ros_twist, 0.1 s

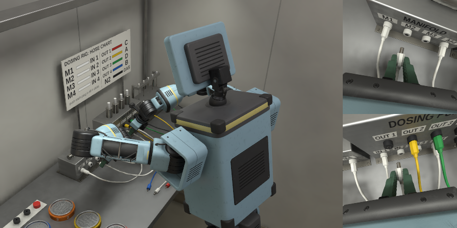R 568 16 115, 51 9 -85, 30 -95 8, 15. L 485 260 80, 46 19 -87, 39 -92 0, 15. Base. Camera -715 1054 1218, 60 -62 -51, -70 -71 4

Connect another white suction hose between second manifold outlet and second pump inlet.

right_twist: {linear: {x: 0.078, y: -0.011, z: -0.164}, angular: {x: 0.00, y: 0.00, z: 0.00}}
right_gripper: {position: 0.000}
left_twist: {linear: {x: 0.084, y: 0.020, z: -0.088}, angular: {x: 0.01, y: 0.00, z: -0.23}}
left_gripper: {position: 0.000}
cmd_vel: {linear: {x: 0.000, y: 0.000}, angular: {z: 0.00}}
